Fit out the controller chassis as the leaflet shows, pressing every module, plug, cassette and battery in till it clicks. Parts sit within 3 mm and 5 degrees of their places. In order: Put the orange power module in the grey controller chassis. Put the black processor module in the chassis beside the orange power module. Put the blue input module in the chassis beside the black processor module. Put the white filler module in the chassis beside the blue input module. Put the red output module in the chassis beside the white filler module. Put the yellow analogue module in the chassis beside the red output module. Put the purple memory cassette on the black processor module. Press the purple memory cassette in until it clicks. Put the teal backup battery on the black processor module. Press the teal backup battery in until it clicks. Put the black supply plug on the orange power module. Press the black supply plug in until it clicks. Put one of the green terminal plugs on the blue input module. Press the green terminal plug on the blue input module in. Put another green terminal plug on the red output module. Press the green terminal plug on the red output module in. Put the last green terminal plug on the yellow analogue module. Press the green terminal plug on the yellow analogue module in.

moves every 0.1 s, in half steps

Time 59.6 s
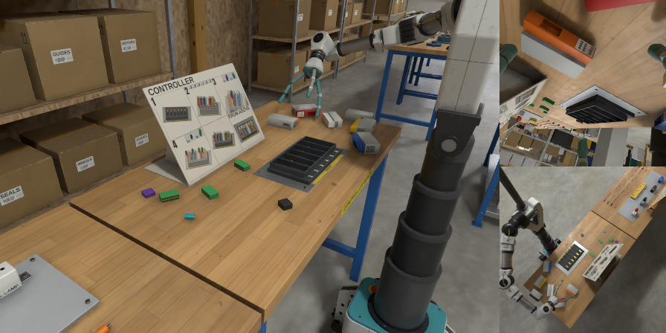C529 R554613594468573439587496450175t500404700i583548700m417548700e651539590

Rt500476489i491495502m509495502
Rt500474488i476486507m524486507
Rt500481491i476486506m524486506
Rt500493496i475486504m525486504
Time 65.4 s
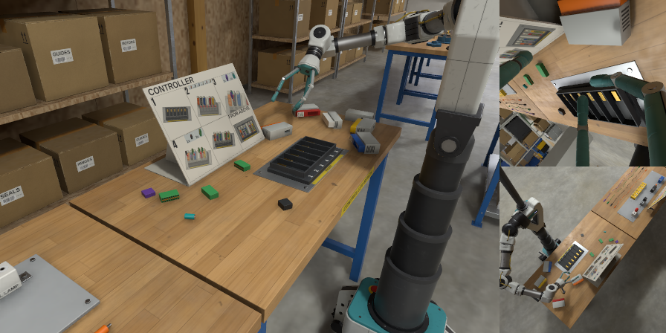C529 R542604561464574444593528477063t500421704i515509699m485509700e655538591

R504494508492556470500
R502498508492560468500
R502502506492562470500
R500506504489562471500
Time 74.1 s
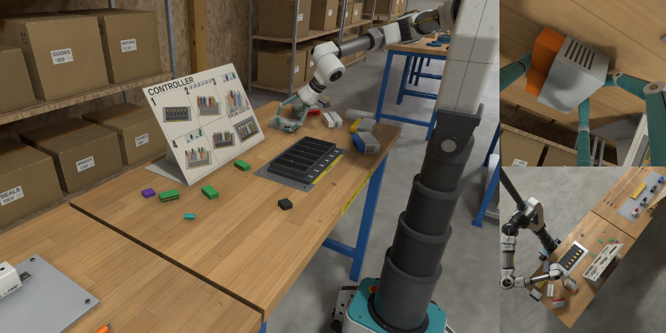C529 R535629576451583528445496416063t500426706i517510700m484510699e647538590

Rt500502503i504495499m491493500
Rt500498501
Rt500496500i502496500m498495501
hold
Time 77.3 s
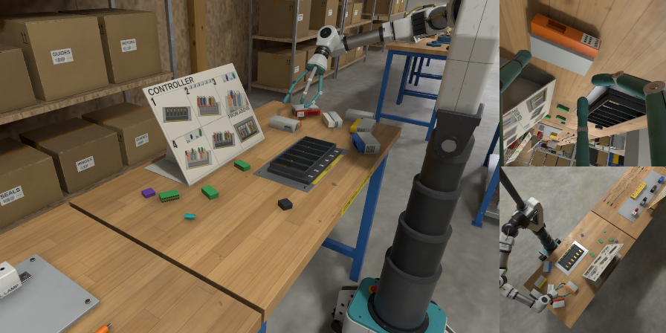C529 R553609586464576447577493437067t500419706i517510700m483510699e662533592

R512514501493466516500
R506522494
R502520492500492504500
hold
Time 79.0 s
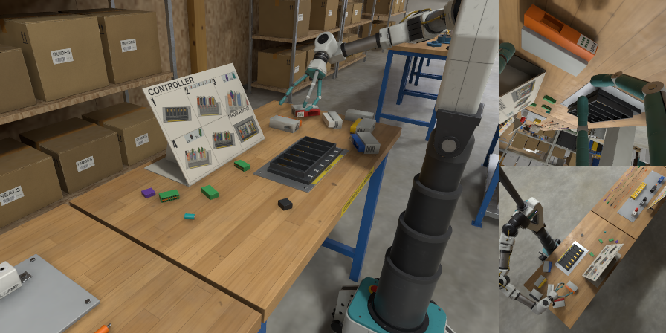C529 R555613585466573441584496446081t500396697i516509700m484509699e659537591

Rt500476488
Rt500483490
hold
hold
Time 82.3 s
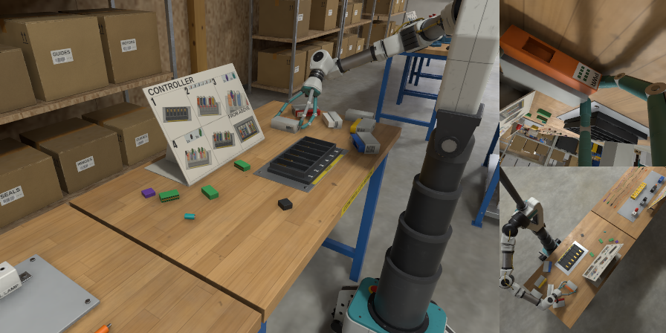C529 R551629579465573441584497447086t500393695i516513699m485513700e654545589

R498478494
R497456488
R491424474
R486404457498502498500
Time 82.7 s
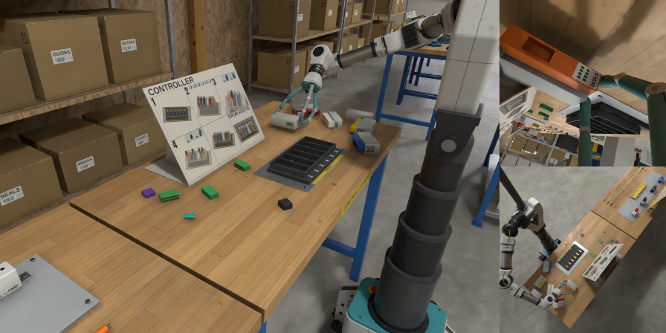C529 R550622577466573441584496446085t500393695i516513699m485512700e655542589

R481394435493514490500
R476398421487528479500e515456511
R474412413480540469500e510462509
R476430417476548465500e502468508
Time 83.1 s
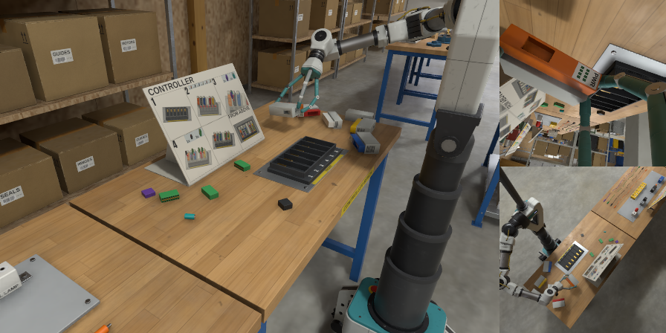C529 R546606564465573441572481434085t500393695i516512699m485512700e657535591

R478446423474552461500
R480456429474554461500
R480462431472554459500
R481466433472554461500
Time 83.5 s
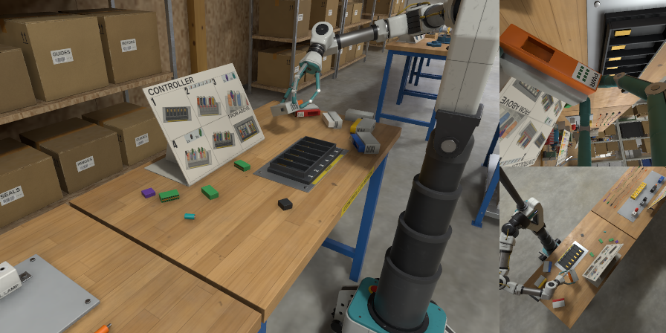C529 R542599552464572441540455420085t500392695i516512699m485512700e656531592

R481472435472554461500
R483476437472554461500
R483478437472554459500
R483482439472554459500
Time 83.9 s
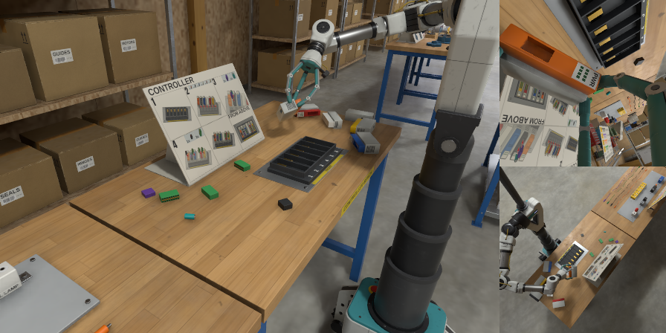C529 R538595541463571441501436423085t500392695i516512699m485512700e654529593

R483484441472554459500
R485488441470554458500
R483488441470554458500
R483492441470556458500
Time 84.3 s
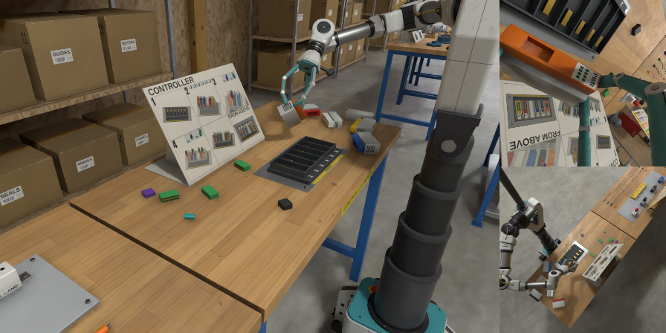C529 R535594532461570441461429441085t500392695i516512699m485512700e650527593

R483494441472554459500
R485496441470554458500
R485498441470554458500
R485500443470554458500e468484498
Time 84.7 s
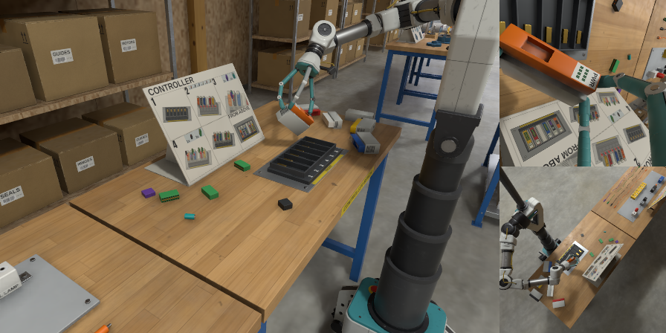C529 R532594522459570441429435472085t500392695i515512699m485511700e645525593

R485502441470554458500e466482498
R485504443470554458500e466480498
R485508441470550460500e456472496
R487508445472546463500e446428495
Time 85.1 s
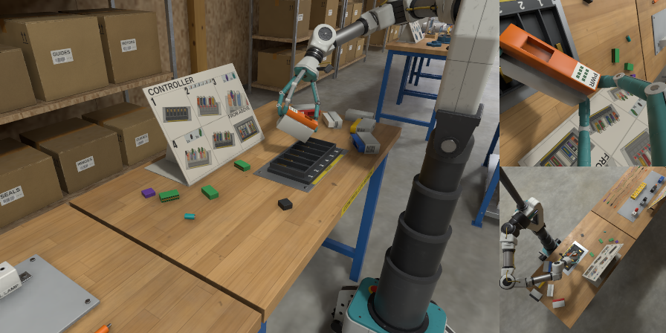C529 R529595512458569441412453507085t500392695i515512699m485511700e638522593

R485510445472544465500
R485516447472548463500
R483524445470550460500
R483534445472550461500
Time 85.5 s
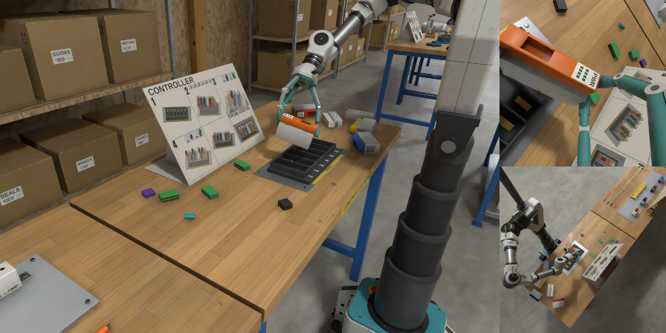C529 R526599503457568441411477539085t500392695i515512699m485512700e624506589

R485542445474544465500
R487550449481534473500
R490550457487522481500
R495544472
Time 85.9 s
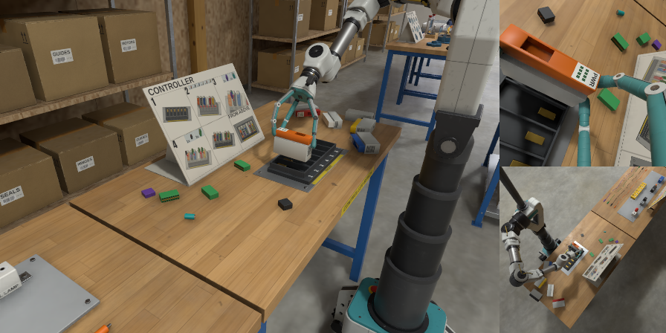C529 R524607495456568442418496557085t500392695i515512699m485512700e613506585

R497530486
R500514494
hold
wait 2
R500498496
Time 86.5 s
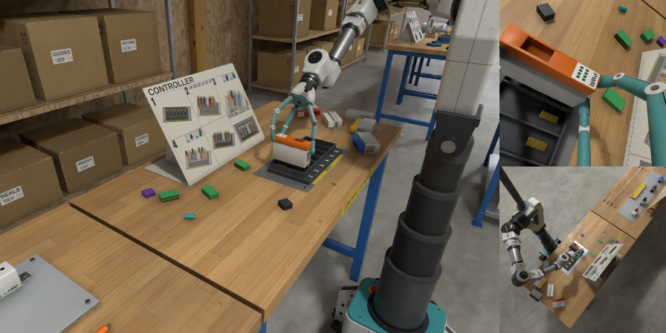C529 R523611494456568442418496557085t500392695i515512699m485512700e611510585

R500502498498500498500
R498508500
R498510500
R500510500500500498500
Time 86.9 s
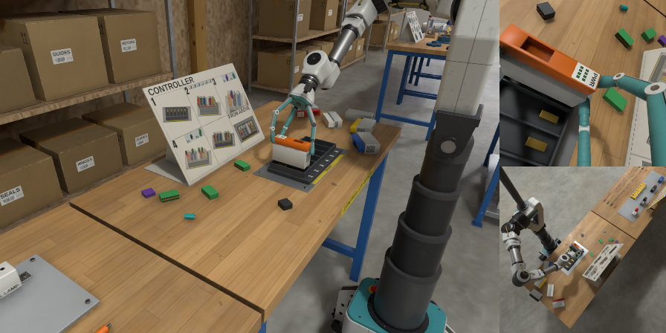C529 R523612494456568441418497557085t500392695i515512699m485512700e611512585

R500508498
R500508496
R500510496
R502510498
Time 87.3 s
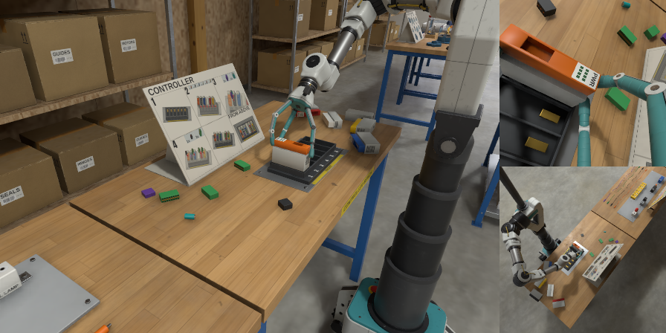C529 R523614494457569441418497557085t500392695i515512699m485512700e610513584

R502510498
R502510498e504510502
R500510496e500506500
R502510496
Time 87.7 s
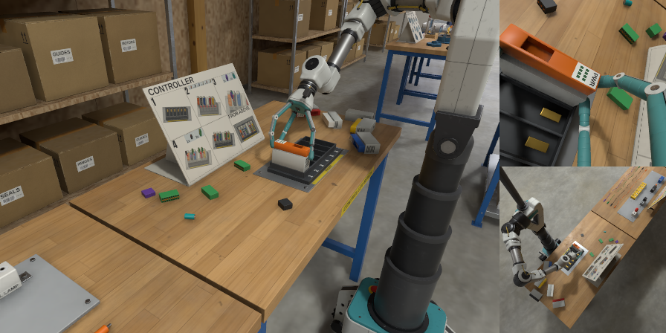C529 R523616495457569441418498557085t500392695i516512699m485512700e610514584

R502512496
R502516496
R500514496
R502514496
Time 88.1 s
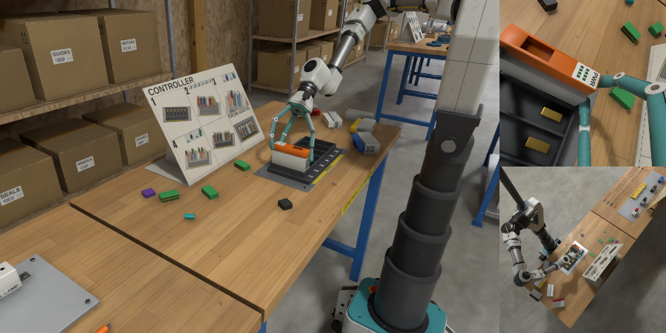C529 R523618495457568441418498557085t500392695i516512699m485512699e610516584

R502516496
R502520496
R502522496
R502522494
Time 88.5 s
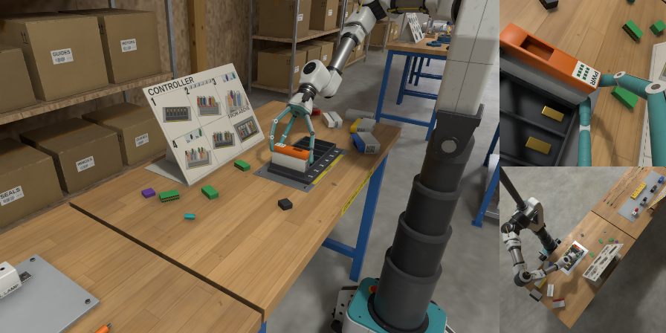C529 R523620495457568441418499557085t500391694i517511699m487512699e610517584

R502522496
R500496498500500500500
R500496496502500502500
hold
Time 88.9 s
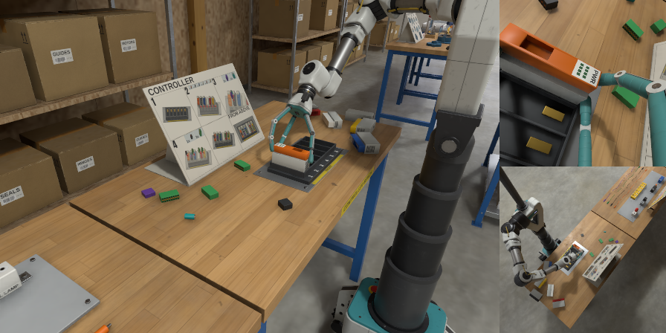C529 R523620495458568440418500558085t500391694i518511699m488512699e610517584

hold
hold
hold
R498496496504500502500
R496492500
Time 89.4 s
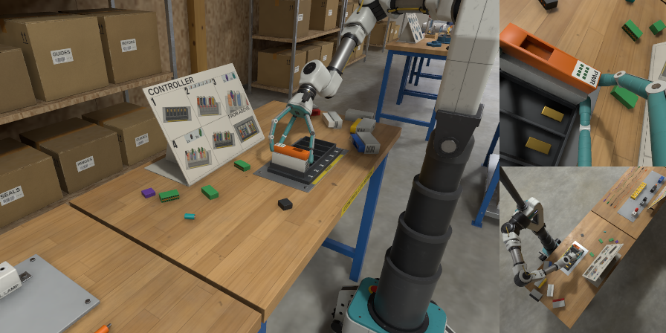C529 R523619495457568441418499558085t500391694i518511699m487511699e610517584

R492490502
R490490503
R490490503500500500500
R492492504
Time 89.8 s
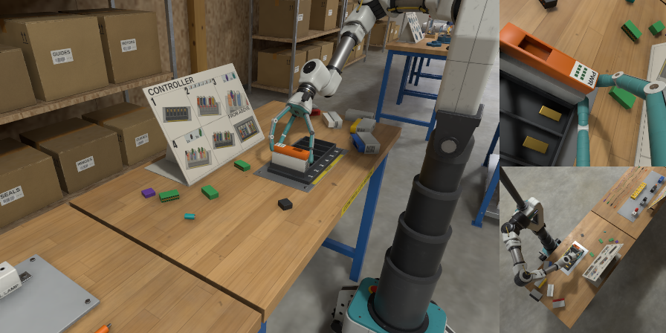C529 R522619495457569441418497557085t500389694i516509699m485509699e610516584

hold
hold
Rt500493496i503502500m497502500
Rt500477486i505503500m495503500
Rt500475485i506504500m494504500
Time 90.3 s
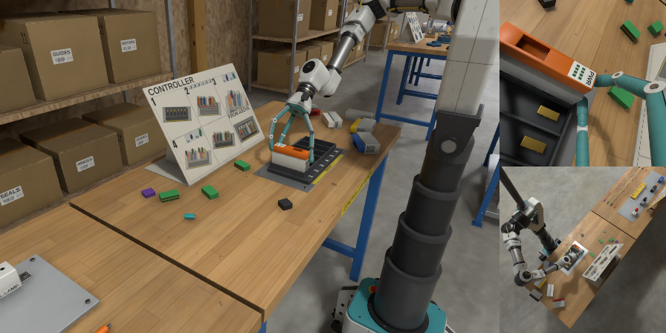C529 R521619495457569442418497557093t500381689i517510698m483509699e610516584

R500496500500500500500t500478485i503502500m497502500
Rt500500501i499499500m501499500
Rt500510507i497498501m503498500
Rt500512509
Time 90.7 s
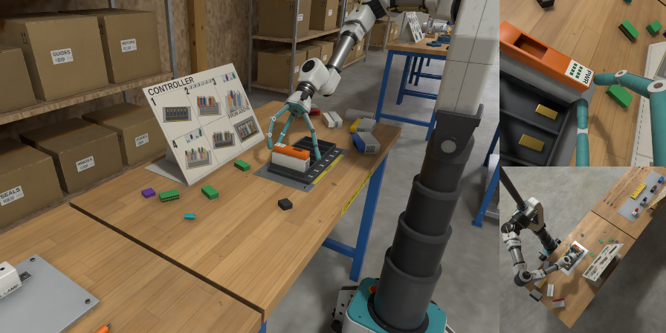C529 R521618496457569442418497557105t500368682i519511699m481511699e610516584

Rt500507504m502499500
Ri499499500
hold
hold
R504482508
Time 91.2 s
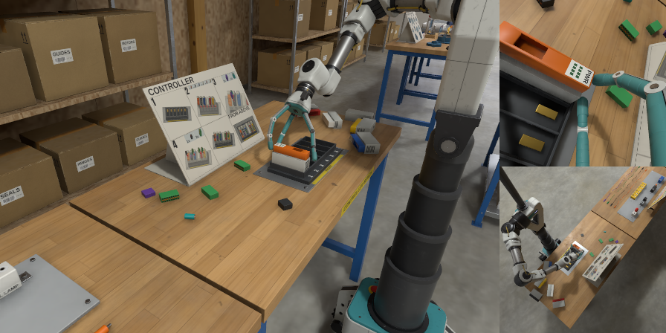C529 R521618496457569441418497557097t500375686i517510700m483510699e610516584

R509466520
R528448539
R549444555e565434523
R572442574504494504500e595434531
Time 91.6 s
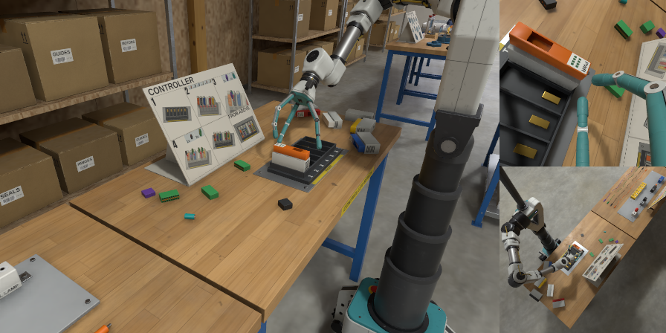C529 R527610503457569442418497557097t500375686i517510700m483510699e616508587

R588448587507486510500e620450534
R595456595515474519500e640478533
R595466595521466525500e647496528
R593476591525458529500e643510519
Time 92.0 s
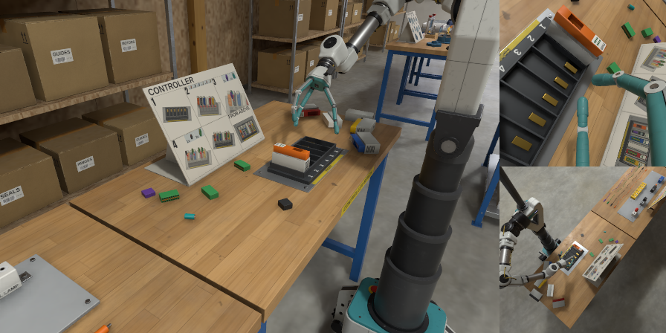C529 R542603520456568441412482544097t500375686i517510700m483510699e638502592

R588480587526454531500e640524511
R584484582526452533500e638544503
R582488580528452533500e634556495
R580492578528452535500e627562488
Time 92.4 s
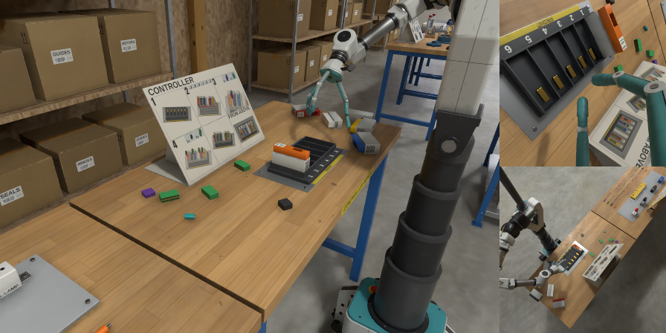C529 R557600534459569441410458514097t500375686i517510700m483510699e662508594

R578492576528450535500
R576492576528450535500
R574492574528450535500
R572494572526450537500e575522474
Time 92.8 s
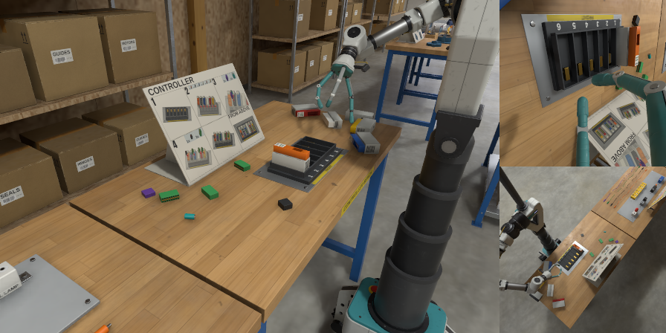C529 R570599548461570440423440480097t500375686i517510700m483510699e680514590

R573496568526450537500
R573498568526448537500
R571498568526448537500
R569498568526448537500
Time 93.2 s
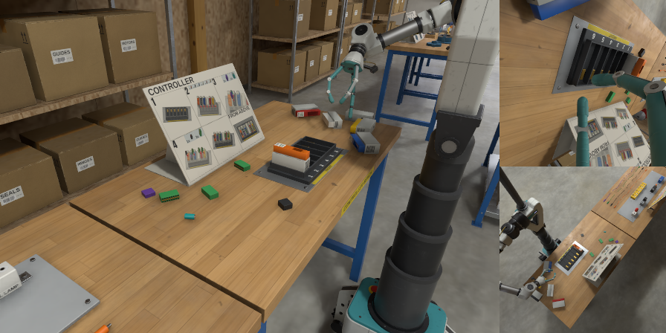C529 R583599560463571440448430450097t500375686i517510700m483510699e691516586

R569500566526448539500
R569500566526448539500
R569502566526448539500
R569502566526448539500
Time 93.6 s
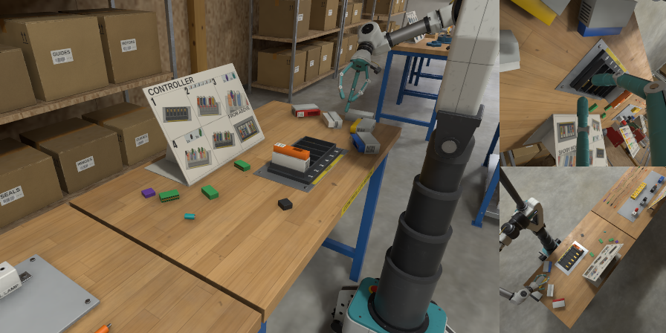C529 R595600572465571439484431429097t500375686i517510700m483510699e698517583

R569504566524448539500
R569506564524448539500
R569506564524448539500
R567506564524448539500
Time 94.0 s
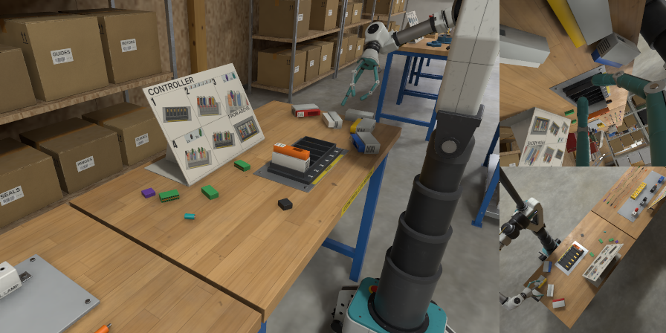C529 R607601584466571439523443421097t500375686i517510700m483510699e701517581

R569508566524448539500
R569510566524448539500
R569512564524448539500
R571514564522448539500
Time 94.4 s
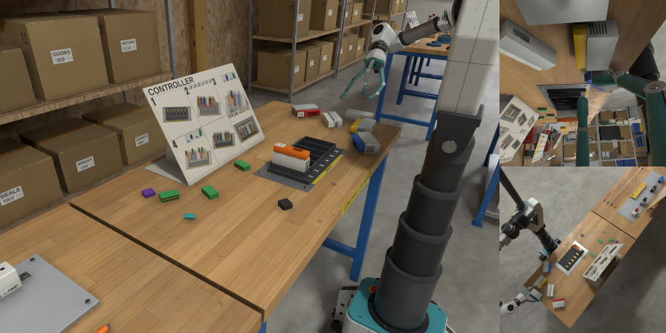C529 R619604596468572438558463427097t500375686i517510700m483510699e702517581

R571516564522448539500
R571518566520448537500
R571522564520452535500
R565524555517460529500
